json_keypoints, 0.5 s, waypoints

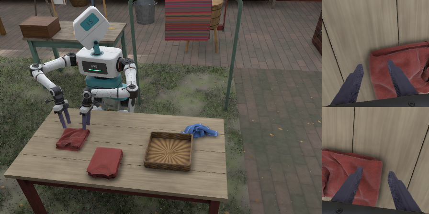R 531 -79 843, 18 17 -97, -97 -12 -20, 59. L 512 66 842, 21 -13 -97, 97 12 19, 56. Base. Camera 1780 1004 2106, -76 -23 -60, -27 96 -3
{"right": {"points": [509.3, -98.8, 958.9, 568.7, -73.8, 850.3, 492.4, -83.3, 834.8]}, "left": {"points": [487.3, 81.0, 958.3, 548.9, 70.1, 849.1, 475.1, 61.4, 834.6]}, "base": [0.0, 0.0, 0.000]}

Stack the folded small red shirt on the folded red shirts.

{"right": {"points": [510.9, -95.2, 917.5, 568.5, -70.4, 808.5, 495.6, -79.3, 793.7]}, "left": {"points": [489.2, 78.9, 917.5, 550.9, 67.9, 808.5, 477.2, 59.1, 793.8]}, "base": [0.0, 0.1, 0.000]}
